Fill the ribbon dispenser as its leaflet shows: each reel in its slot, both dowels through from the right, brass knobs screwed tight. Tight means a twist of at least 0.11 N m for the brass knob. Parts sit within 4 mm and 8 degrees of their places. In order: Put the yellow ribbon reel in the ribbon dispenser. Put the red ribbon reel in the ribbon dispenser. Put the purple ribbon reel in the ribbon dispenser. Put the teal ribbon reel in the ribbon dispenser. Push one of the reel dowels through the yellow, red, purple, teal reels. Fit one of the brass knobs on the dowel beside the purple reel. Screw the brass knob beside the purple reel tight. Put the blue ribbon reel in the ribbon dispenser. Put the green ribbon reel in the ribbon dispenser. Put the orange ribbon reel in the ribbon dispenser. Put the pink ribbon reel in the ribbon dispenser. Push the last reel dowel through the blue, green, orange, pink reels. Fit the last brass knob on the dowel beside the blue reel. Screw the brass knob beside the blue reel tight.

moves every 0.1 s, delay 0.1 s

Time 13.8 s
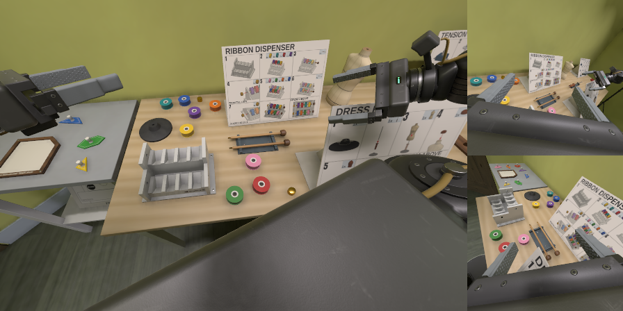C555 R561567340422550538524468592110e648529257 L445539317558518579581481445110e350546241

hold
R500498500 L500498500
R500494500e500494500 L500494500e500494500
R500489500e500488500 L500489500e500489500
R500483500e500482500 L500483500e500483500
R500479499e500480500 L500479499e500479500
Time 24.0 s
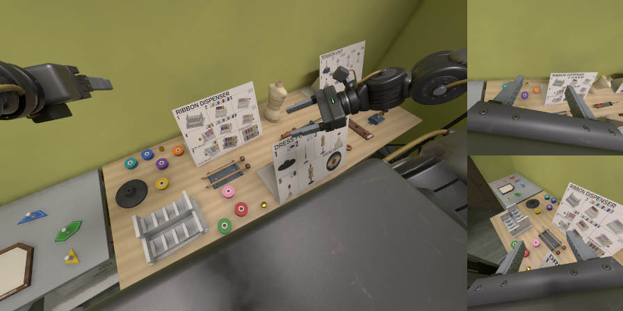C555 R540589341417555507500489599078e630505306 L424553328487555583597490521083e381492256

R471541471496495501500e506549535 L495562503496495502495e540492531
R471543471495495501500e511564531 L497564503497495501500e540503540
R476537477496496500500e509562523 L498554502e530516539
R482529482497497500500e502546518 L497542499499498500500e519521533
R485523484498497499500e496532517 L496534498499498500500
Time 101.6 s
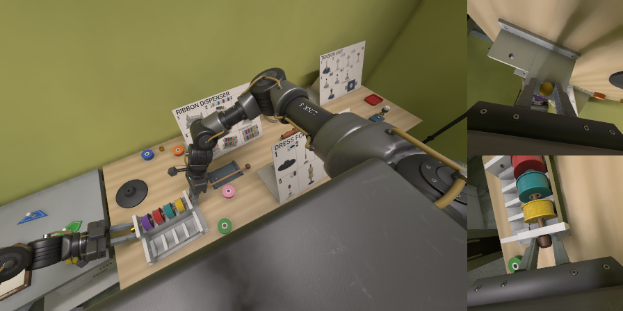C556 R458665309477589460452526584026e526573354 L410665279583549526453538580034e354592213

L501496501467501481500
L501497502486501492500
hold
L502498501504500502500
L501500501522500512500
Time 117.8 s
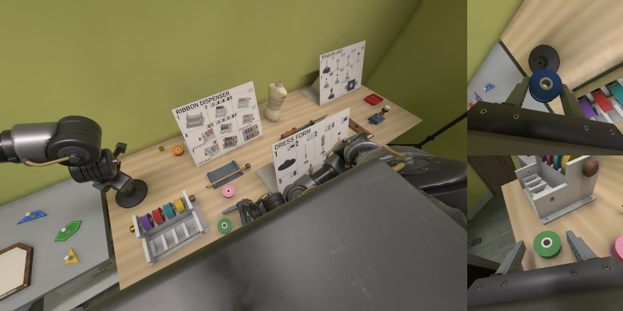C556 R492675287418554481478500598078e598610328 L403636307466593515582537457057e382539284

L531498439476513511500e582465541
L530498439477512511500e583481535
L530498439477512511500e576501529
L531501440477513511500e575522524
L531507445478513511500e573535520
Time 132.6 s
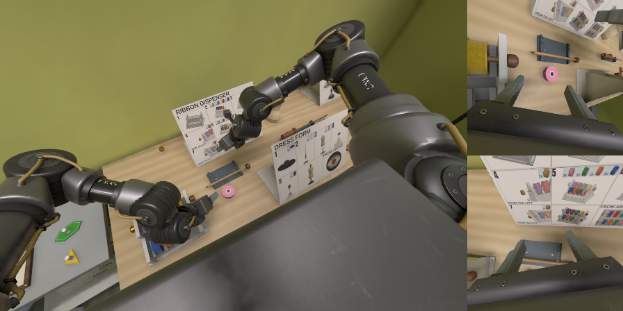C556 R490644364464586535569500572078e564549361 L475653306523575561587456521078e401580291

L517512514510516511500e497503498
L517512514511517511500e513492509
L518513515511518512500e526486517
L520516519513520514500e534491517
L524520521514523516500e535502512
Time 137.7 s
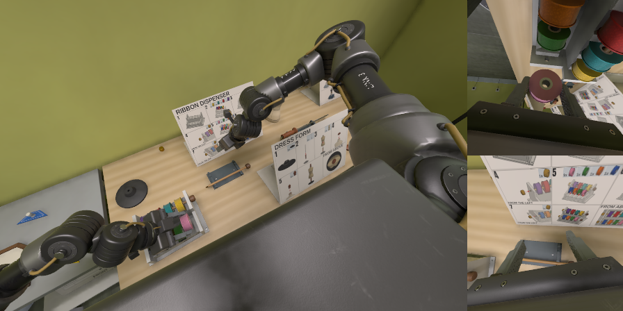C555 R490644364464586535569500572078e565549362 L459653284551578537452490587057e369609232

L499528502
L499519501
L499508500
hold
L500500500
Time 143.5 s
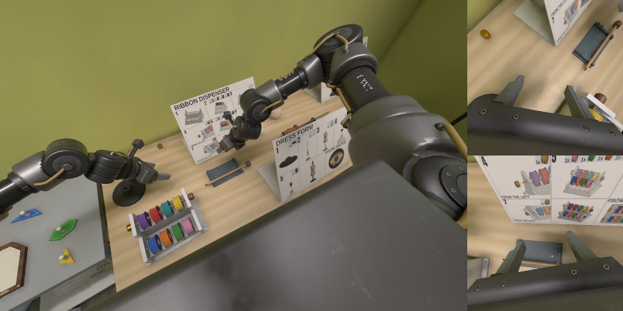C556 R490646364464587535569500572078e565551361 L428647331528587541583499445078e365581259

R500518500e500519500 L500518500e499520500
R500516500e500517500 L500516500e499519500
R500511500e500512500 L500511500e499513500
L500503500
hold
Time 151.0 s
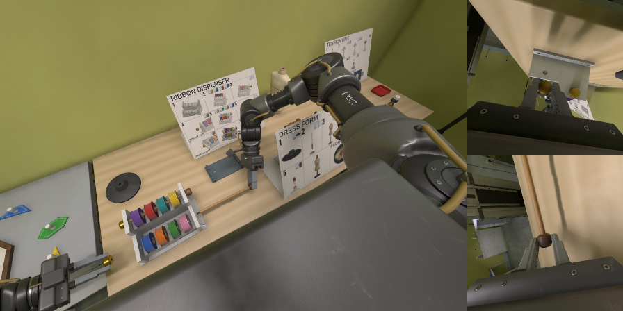C555 R518656318504568427467570563026e562566360 L408646255574551544450500586025e352568176

R494500497
R494500497
R500500500
hold
hold
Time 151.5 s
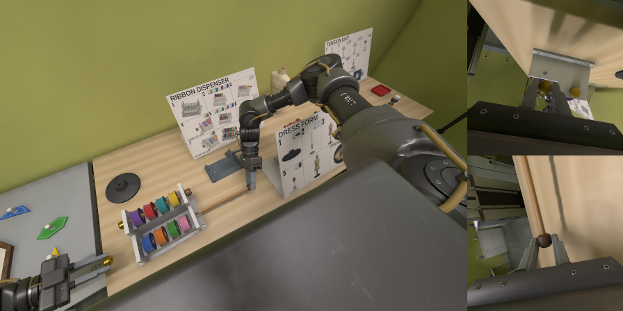C556 R517656318504567426467570563026e562567360 L408646255574551544450500586025e352568176

hold
hold
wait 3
R499500499
hold
hold
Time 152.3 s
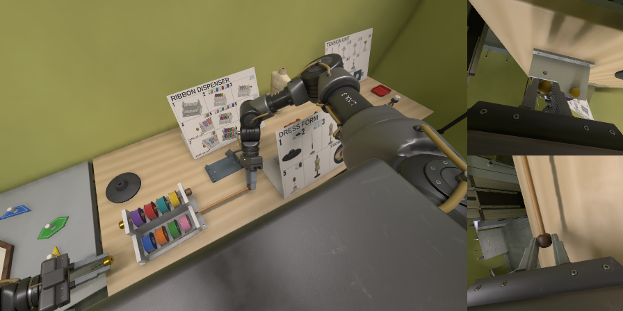C556 R517656318504567426467571563026e562567360 L408646255574551544450500586025e352568176

hold
R498499499
R498500499
hold
R499500499
R499499498
R499498499
R498499500
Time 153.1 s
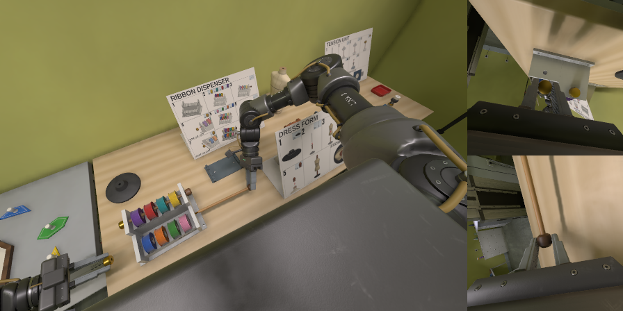C556 R517656317504567426467571563026e562567360 L408646255574551544450500586025e352568176

R497499501
R497501501
R498501500
R498502499
R499501498
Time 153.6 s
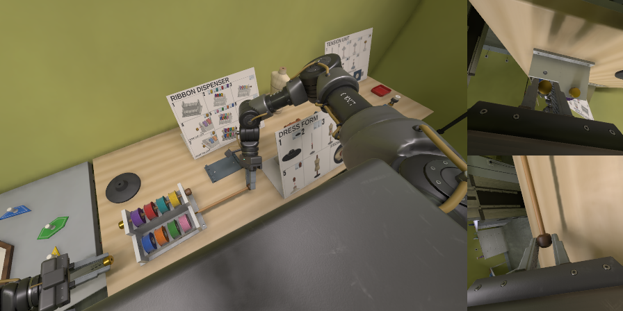C556 R517656318504567426466571562026e562567360 L408646255574551544450500586025e352568176

R499501498
R499500497
hold
R499499498
R499498498
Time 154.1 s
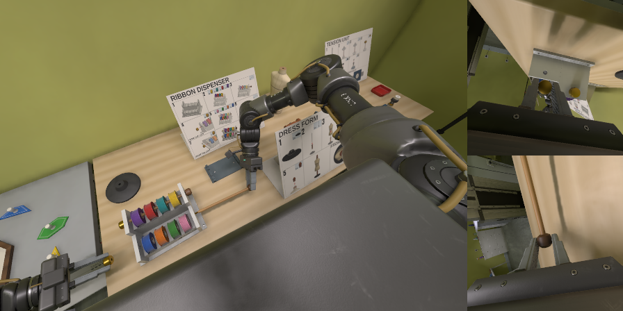C556 R517656317504567426467571563026e562567360 L408646255574551544450500586025e352568176

hold
R499498499
R498497499
R498498500
hold
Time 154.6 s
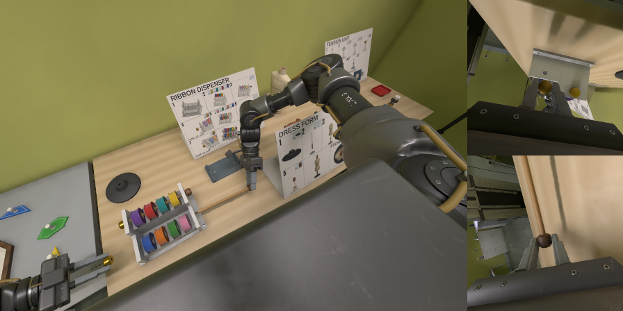C556 R517655317504568426467571563026e562567360 L408646255574551544450500586025e352568176

R497499500
R497498501
R497499501
hold
R498501500
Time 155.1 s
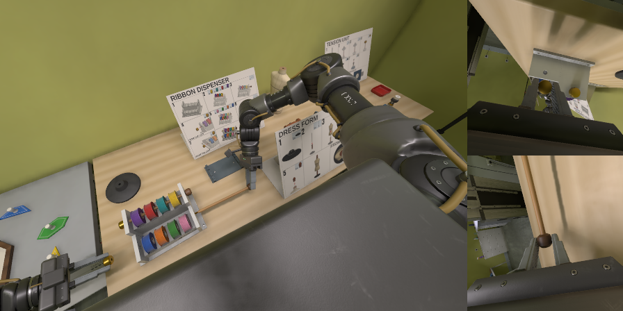C556 R517655318504567426467571562026e562566360 L408646255574551544450500586025e352568176

R498502500
R497502501
R498501500
hold
R499501499
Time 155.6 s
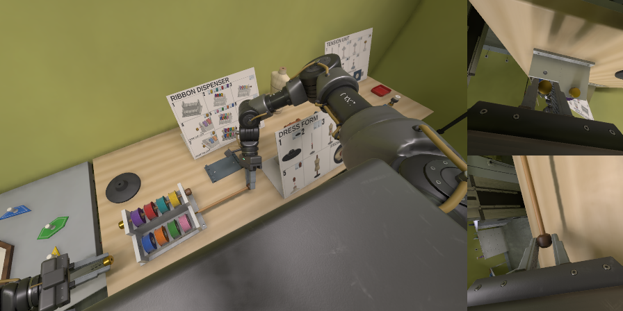C556 R517656318504567426466571562026e561567360 L408646255574551544450500586025e352568176

R499502499
R499502498
hold
R499501498
hold
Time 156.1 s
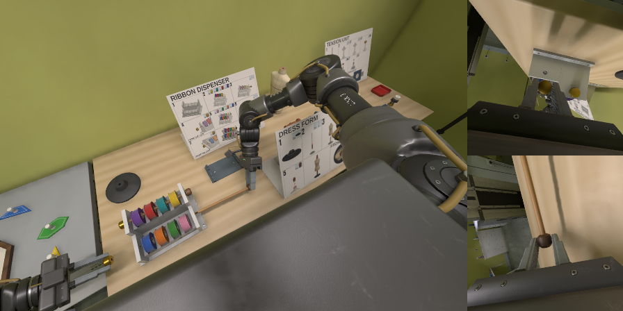C556 R517656318504567426466571562026e561567360 L408646255574551544450500586025e352568176

R499500498
R500499497
hold
R499499498
hold
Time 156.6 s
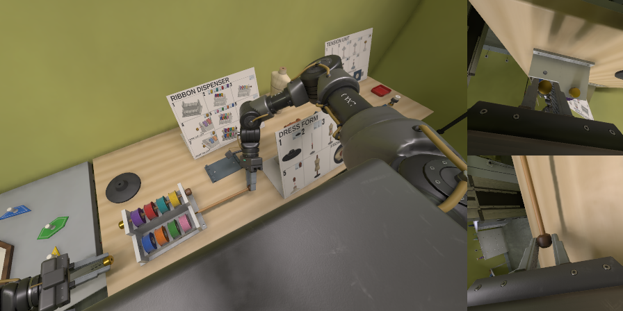C556 R517656317504567426467571563026e562567360 L408646255574551544450500586025e352568176

R499498498
hold
R499498498
R498498499
R498498499
R498498499
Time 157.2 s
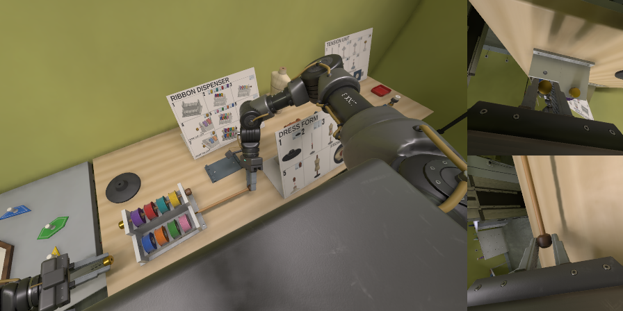C556 R517656317504568426467571563026e562567360 L408646255574551544450500586025e352568176

R498498499
R498498500
R498498500
hold
R498499500
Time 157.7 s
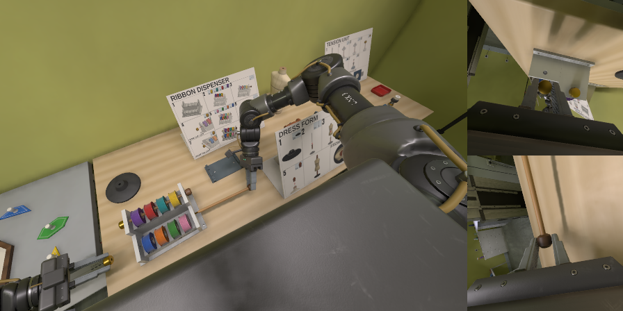C556 R517655317504568426467571563026e562566360 L408646255574551544450500586025e352568176

R497499500
R497499500
R497499501
hold
hold
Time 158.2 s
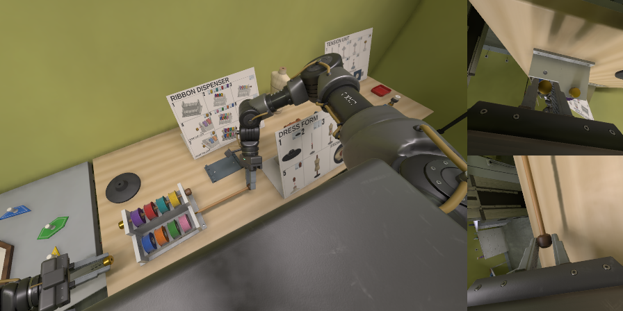C556 R517655318505567426467571562026e562566360 L408646255574551544450500586025e352568176

R497501501
hold
R498501500
R498501500
R498502500
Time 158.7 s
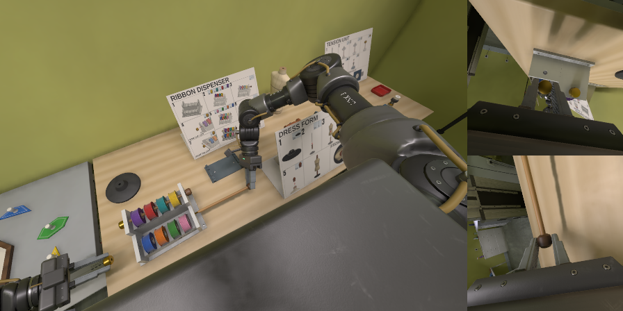C556 R517655318504567426466571562026e561566360 L408646255574551544450500586025e352568176

hold
hold
R499501499
R498502499
R499502499
hold
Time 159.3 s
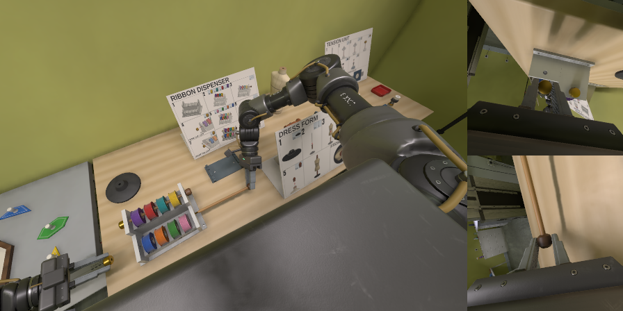C556 R517656318504567426466571562026e561567360 L408646255574551544450500586025e352568176

R499502499
R499501498
R499501498
hold
R499501498
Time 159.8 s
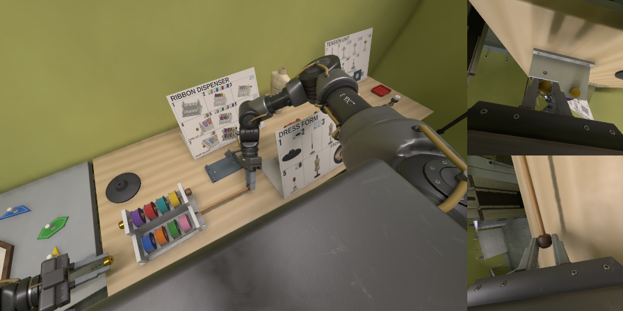C556 R517657318504567426466571562026e561567360 L408646255574551544450500586025e352568176

hold
R500500498
R500499497
hold
hold
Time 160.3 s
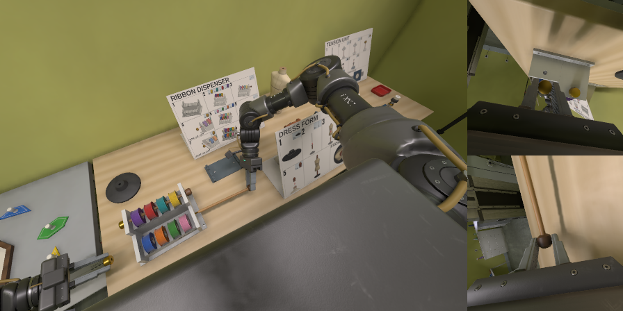C556 R517657317504567426467571563026e562568360 L408646255574551544450500586025e352568176

R499499498
hold
R499499498
R499498498
hold
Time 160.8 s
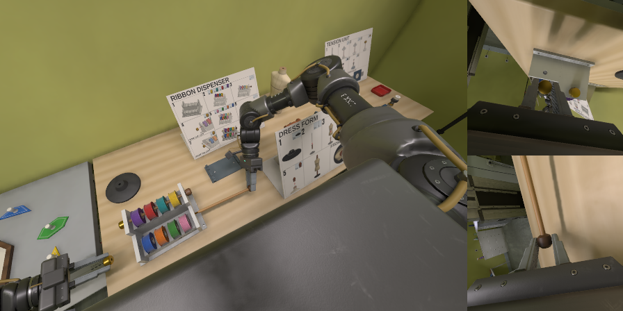C556 R517656317504567426467571563026e562568360 L408646255574551544450500586025e352568176

R498498499
hold
R499498499
R499498498
hold
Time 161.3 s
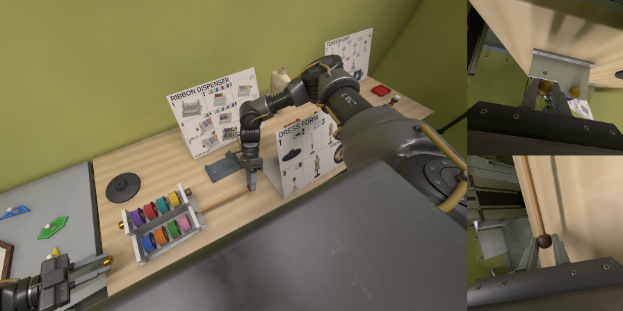C556 R517656316504568426467571563026e562567360 L408646255574551544450500586025e352568176

R498498499
hold
R498498499
R498498499
R498498500
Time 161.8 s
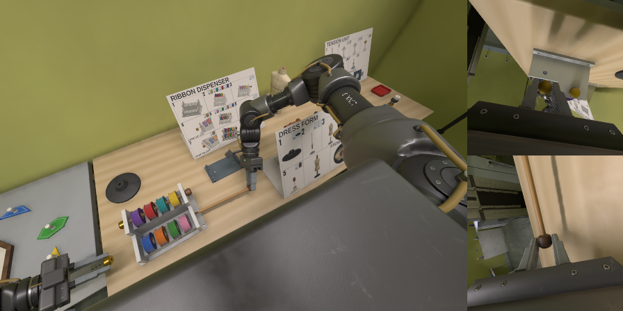C556 R517655316504568426467571563026e563567360 L408646255574551544450500586025e352568176

hold
R498499500
R497499500
hold
R498499500
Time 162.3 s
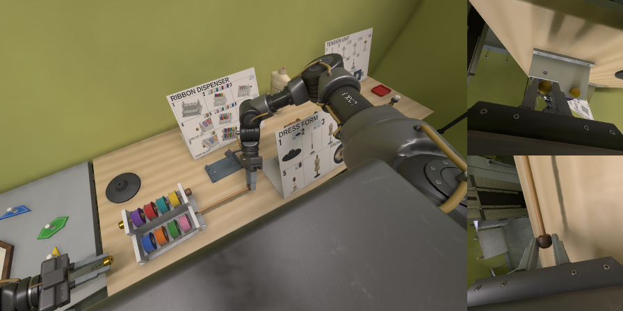C556 R517655317504567426467571563026e562566360 L408646255574551544450500586025e352568176

R497499501
hold
hold
R498500500
R497500501
R497500501
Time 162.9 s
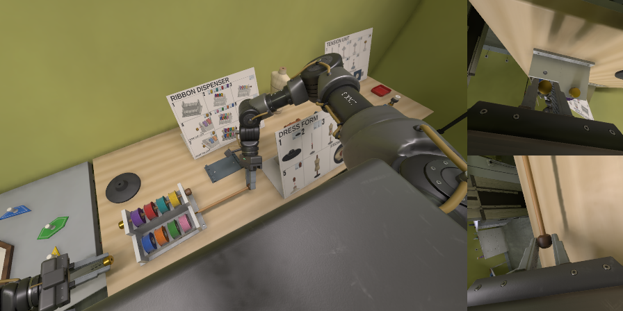C556 R517655318504567426466571562026e562566360 L408646255574551544450500586025e352568176

R497501501
R498501501
R498501500
R498501500
R498501500
